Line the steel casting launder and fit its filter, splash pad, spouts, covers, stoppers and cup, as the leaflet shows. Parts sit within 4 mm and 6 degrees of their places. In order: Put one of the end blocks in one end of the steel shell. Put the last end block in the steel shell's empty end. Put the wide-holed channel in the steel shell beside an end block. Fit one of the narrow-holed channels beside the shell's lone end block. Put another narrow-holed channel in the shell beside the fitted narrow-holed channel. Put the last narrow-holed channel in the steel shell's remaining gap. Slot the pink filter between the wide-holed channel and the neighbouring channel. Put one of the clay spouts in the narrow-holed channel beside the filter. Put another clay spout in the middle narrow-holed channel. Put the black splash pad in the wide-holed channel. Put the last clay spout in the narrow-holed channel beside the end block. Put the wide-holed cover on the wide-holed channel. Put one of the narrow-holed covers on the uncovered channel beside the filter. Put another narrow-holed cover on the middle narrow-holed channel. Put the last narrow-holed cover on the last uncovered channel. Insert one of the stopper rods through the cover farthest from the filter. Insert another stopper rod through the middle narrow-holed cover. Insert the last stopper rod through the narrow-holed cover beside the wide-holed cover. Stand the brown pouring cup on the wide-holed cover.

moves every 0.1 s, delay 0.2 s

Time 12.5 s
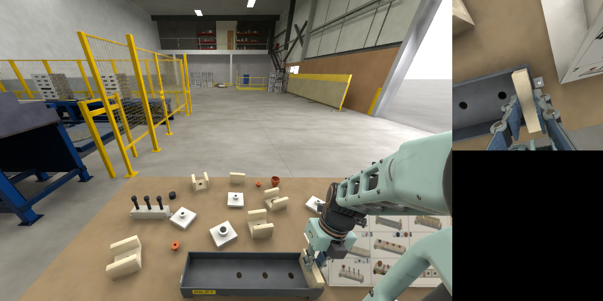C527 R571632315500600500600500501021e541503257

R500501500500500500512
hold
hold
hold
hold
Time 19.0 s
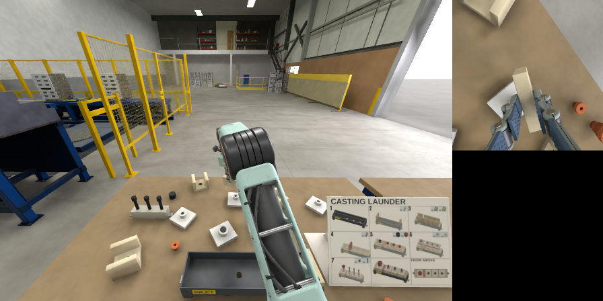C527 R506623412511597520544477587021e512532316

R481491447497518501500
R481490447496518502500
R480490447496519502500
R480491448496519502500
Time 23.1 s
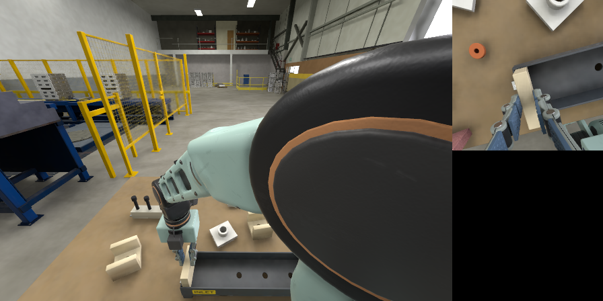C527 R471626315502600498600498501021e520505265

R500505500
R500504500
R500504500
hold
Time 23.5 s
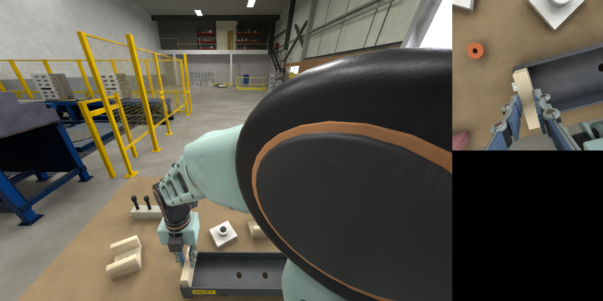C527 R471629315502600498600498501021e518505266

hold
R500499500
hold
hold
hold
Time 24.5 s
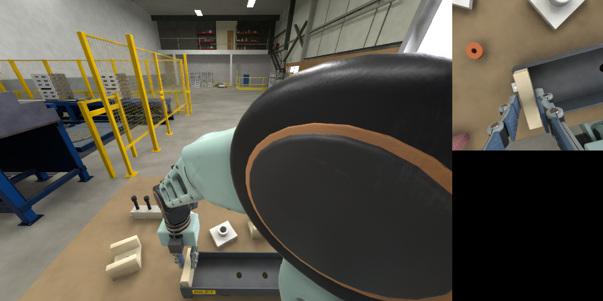C527 R471630315502600498600498501028e517505267

hold
R500489500
R503477502500500500540
R514471511500502500540
R526472522500506500540
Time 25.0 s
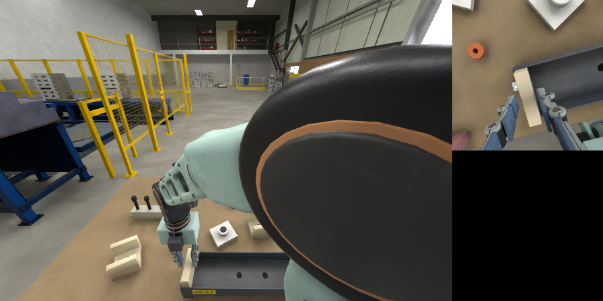C527 R471626315502600498600498501033e519505266

R535482531500510500540
R540492535500514500540
R541499537500516500540
R541502536501516499536
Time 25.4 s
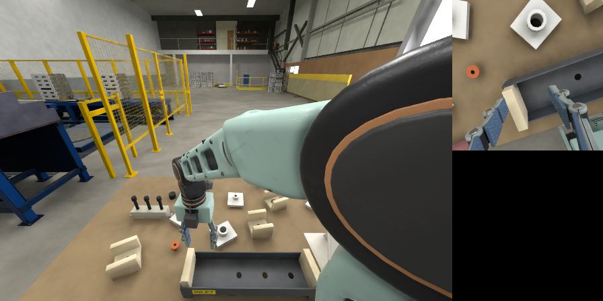C527 R483617326501600498600499490077e526504264

R542504537501516499500
R542504537501516500500
R543504537501516500500
R541504536501516499500
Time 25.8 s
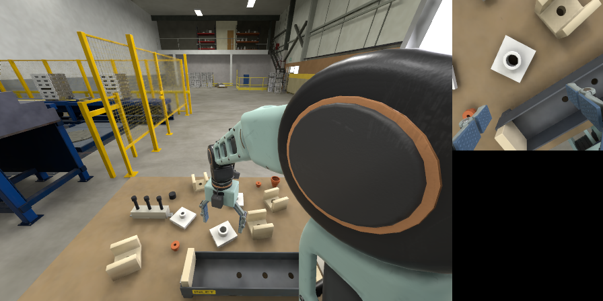C527 R498617340501600498595499469120e525504269

R541504537501516499500
R541504537501516499500
R543504537501517500500e490513531
R541504536501516500500
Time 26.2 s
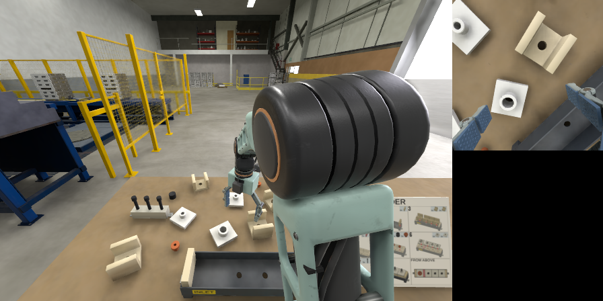C527 R519619358500600498583499445120e521507280

R541504537501516499500
R541504537502516499500
R542504536502516500500
R543504536501516500500
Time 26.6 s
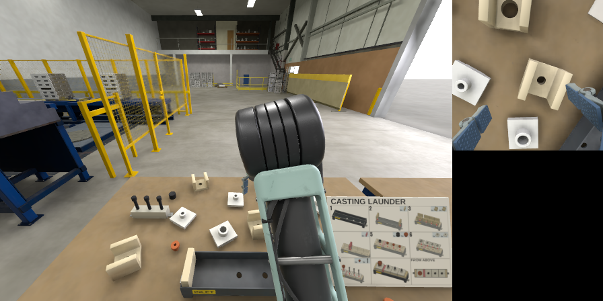C527 R536621374500600498567499426120e518514295

R542506537501516499500
R540510537501515499500
R538515534502513499500
R533519529502510500500
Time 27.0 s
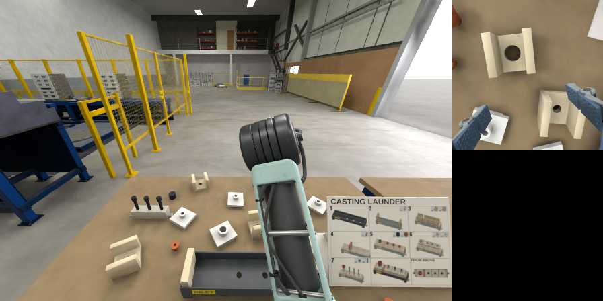C527 R552623388500600498550499413120e521524312

R522519519501506500500
R510518510
R502511504
hold
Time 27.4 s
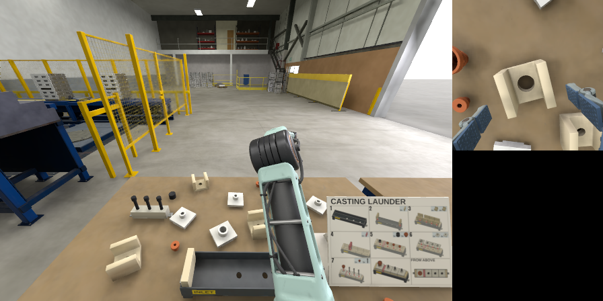C527 R566631401500600499535499406120e529537325

hold
hold
R501505499
R502512499
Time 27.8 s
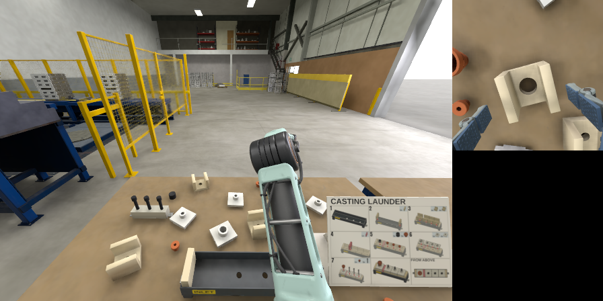C527 R567633401500600500536500407120e529538326

R502517499
R501517500501500500488
R500514500
R499510500500500500500
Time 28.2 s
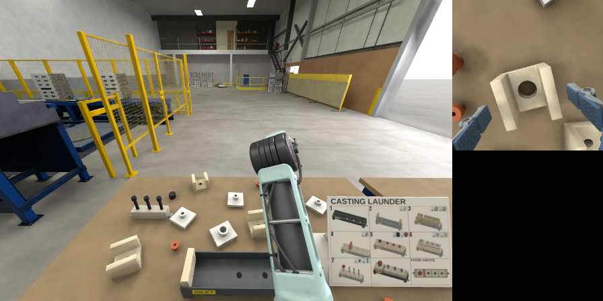C527 R567638401500600500536500407120e529539327

R499505500
R500502500
hold
R500500500500500500475
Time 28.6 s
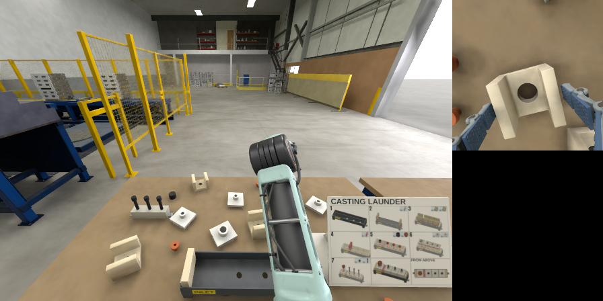C527 R567642401500600500536500407108e529540328

hold
hold
hold
hold
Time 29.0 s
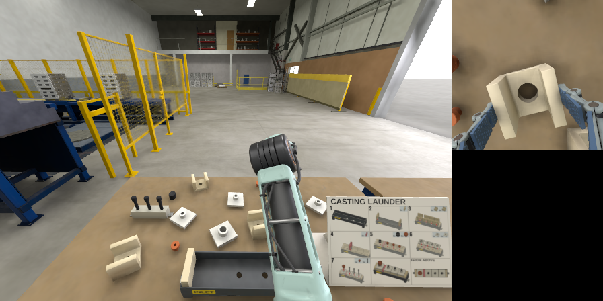C527 R567642401500600500536500407096e529540328

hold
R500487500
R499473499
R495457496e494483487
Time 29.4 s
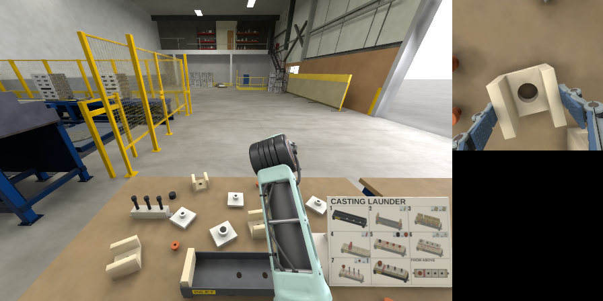C527 R567642401500600500536500407095e529540328

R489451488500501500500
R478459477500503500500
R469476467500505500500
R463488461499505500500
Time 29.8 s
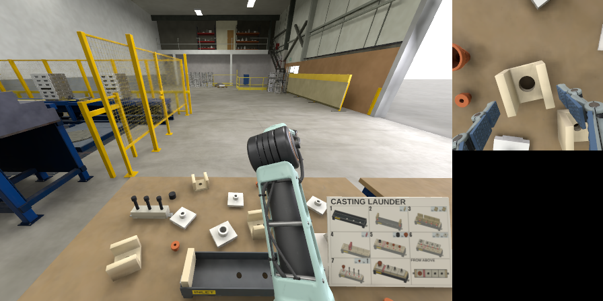C527 R564624398500600501535501406097e527534322

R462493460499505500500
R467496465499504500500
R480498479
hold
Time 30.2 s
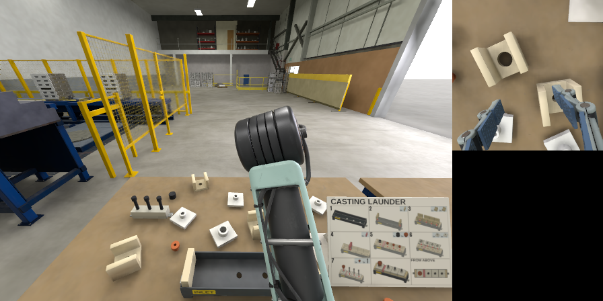C527 R548619381500600502528501404083e519520305

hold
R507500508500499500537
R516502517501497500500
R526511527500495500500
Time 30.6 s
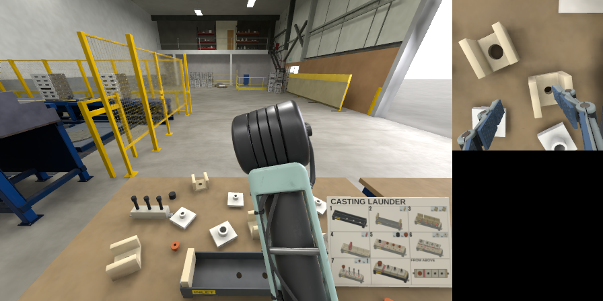C527 R546618378500600501527501404083e517517300

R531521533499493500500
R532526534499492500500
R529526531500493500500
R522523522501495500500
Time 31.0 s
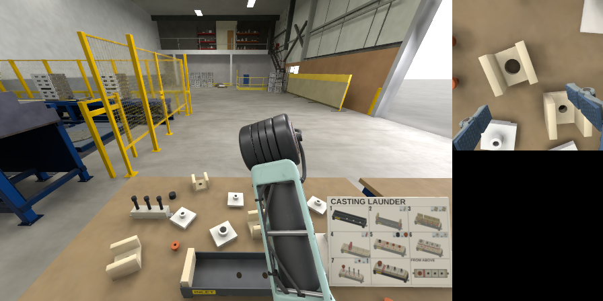C527 R557624390500600500535500406120e521525312

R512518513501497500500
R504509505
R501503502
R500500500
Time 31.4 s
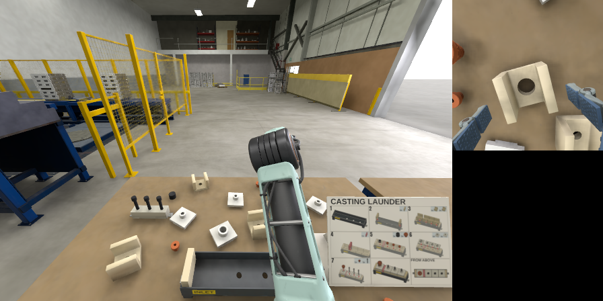C527 R565633399500600499541499409120e528535324

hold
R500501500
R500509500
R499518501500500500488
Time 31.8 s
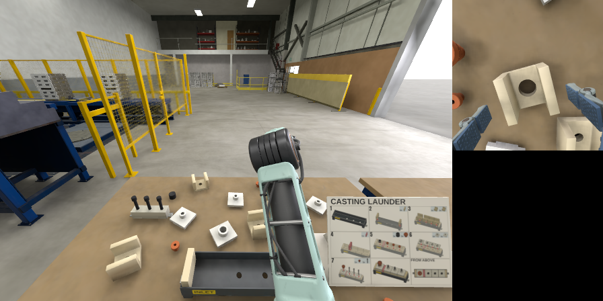C527 R565634399500600500541500409120e528535324

R499521501
R500517500
R501510499
hold
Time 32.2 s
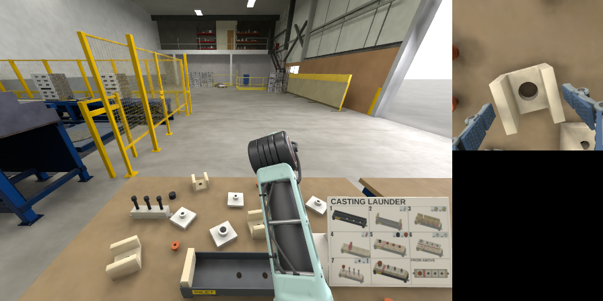C527 R565640399500600500541500409110e528537326

hold
R500499500500500500475
hold
hold
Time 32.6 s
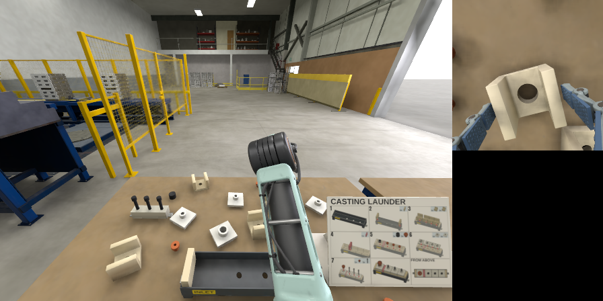C527 R565642399500600500541500409108e528538326

hold
hold
hold
hold
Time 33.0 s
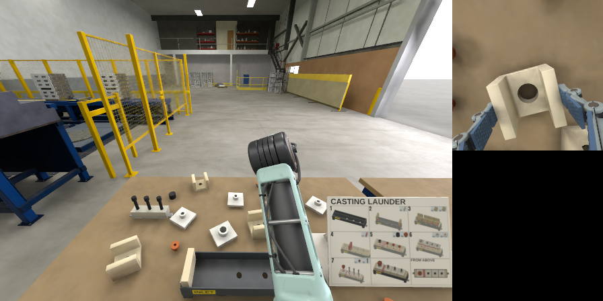C527 R565642399500600500541500409095e528538326

hold
R500488500
R499474499
R498456498501500500500
R493448493
R482455482500502500500e486475474
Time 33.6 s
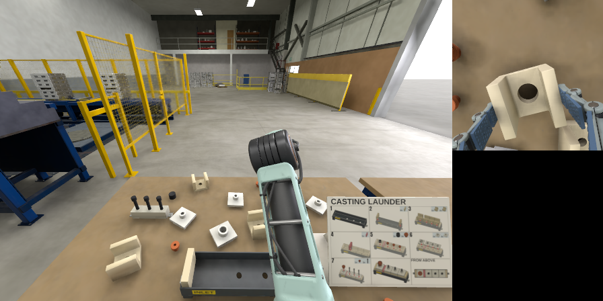C527 R565635398500600500541500409095e528536325

R472468471500505500500
R464481463500506500500
R463489460499506500500
R461494459499506501500
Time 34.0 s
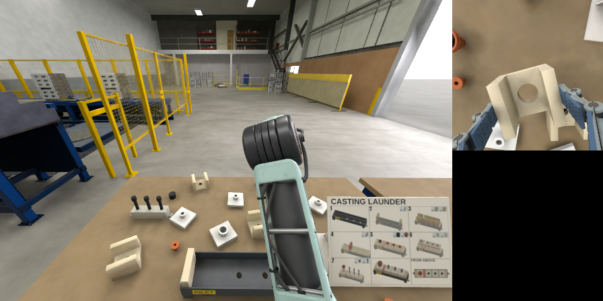C527 R556619389501600501537501407095e523525313

R461494460499506501500
R461494459499506501500
R461495459499506501500
R461495459499506501500
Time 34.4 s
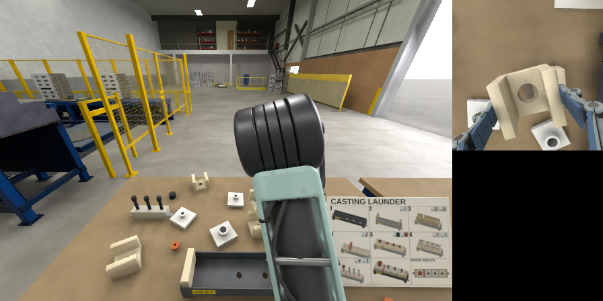C527 R540616372501600501528501404095e518514295

R462495460499506501500
R462495460499506501500
R462494459499506500500
R461494459499506501500
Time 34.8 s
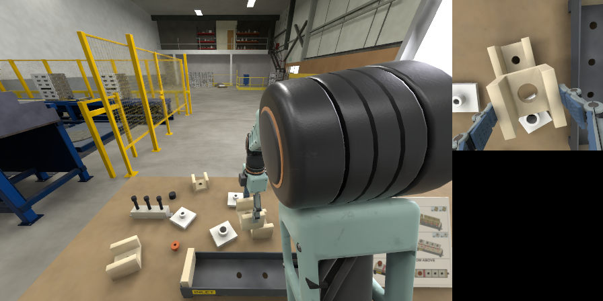C527 R523615354500600501519501402095e521506276

R461495460499506501500
R462495460498506501500
R462495460499506501500
R462497460499505501500
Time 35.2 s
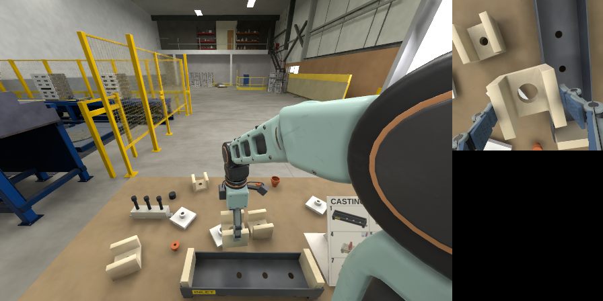C527 R506613336501600501510501400095e533503263

R464500461499505500500
R470508468499504500500
R478515478499502501500
R489516489499501501500
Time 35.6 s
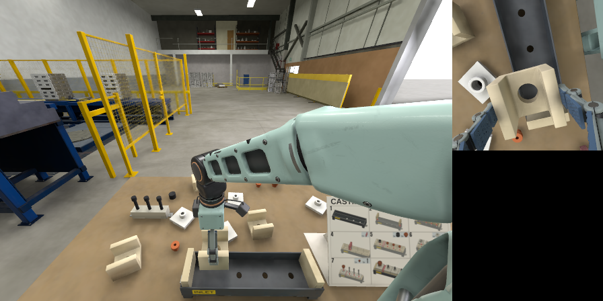C527 R493613321501600501503501400095e540503258

R496512496
R499506499
hold
hold
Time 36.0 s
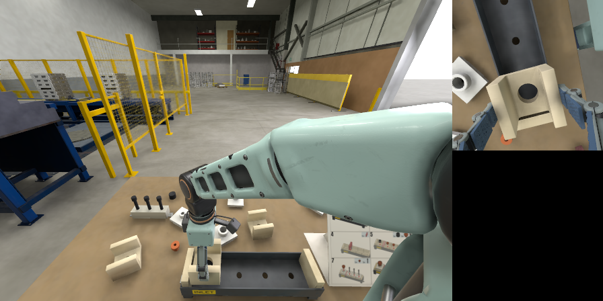C527 R487619315500600500500500400095e537503259

hold
R500499500
R499501500
R498502500
R498501500
R499502500
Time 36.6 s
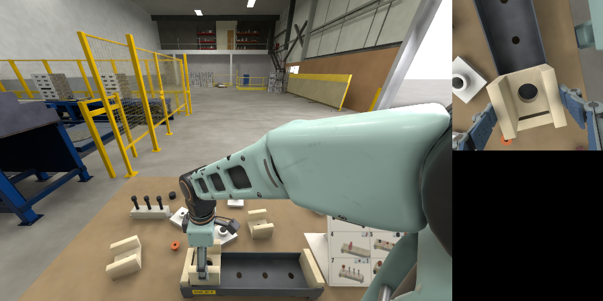C527 R486621315500600500500500400095e536503259

R499503500
R500504500
R500504500
R500504500
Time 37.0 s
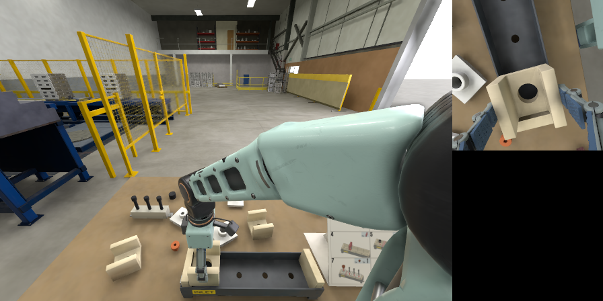C527 R486622315500600500501500400095e534503260

R500504500
R500503500
R500504500
R500504500
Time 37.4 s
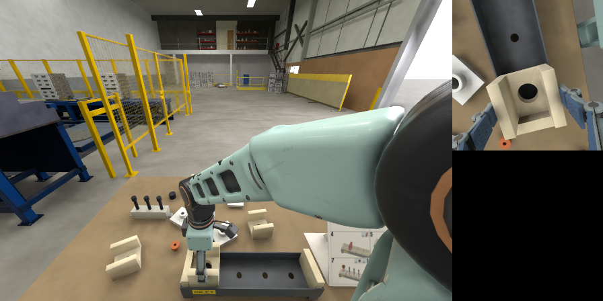C527 R486625315500600500501500400095e532503261

R500504500
R500503500
R500503500
R500504500
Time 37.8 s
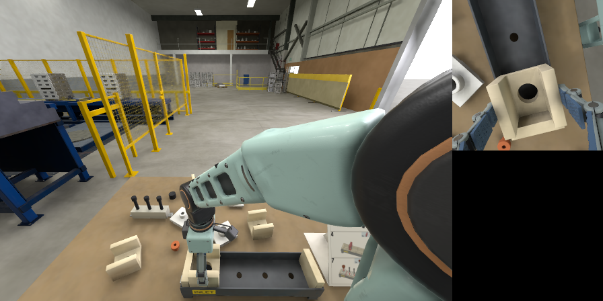C527 R486627315500600500501500400095e530503261

R500504500
R500504500
R500504500
R499504500
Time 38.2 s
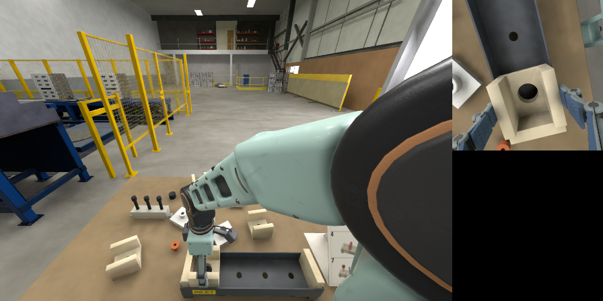C527 R485629315500600500501500400095e528503262

R499503500
R500503500
R500504500
R500503500
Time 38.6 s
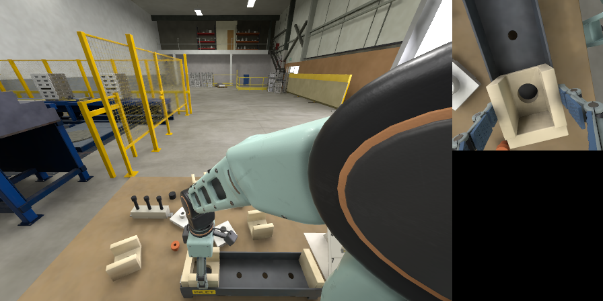C527 R485632315500600500501500400095e526503263

hold
R500498500
hold
hold
hold
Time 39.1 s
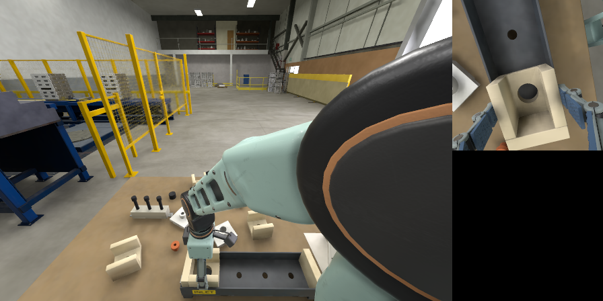C527 R485633315500600500501500400095e525504263

hold
hold
R500500500500500500512
hold
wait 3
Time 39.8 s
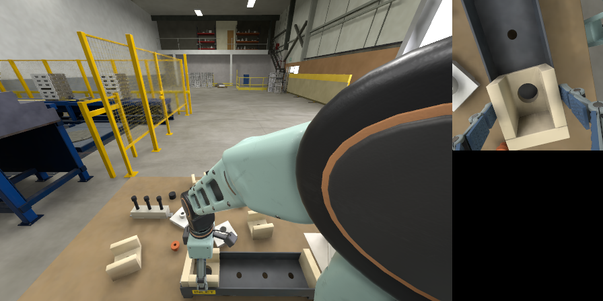C527 R485633315500600500501500400107e525504263

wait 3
R500490500
R500481500
R501479500
R501483500
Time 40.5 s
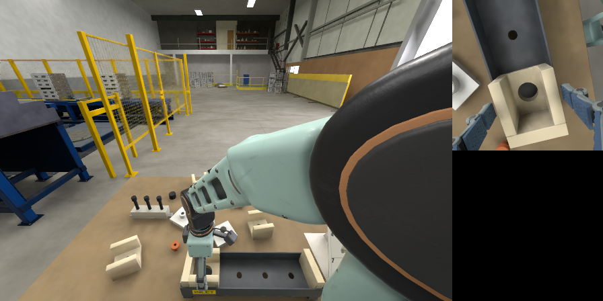C527 R485630315500600500500500400107e527503263

R500491500
R500497500
hold
hold
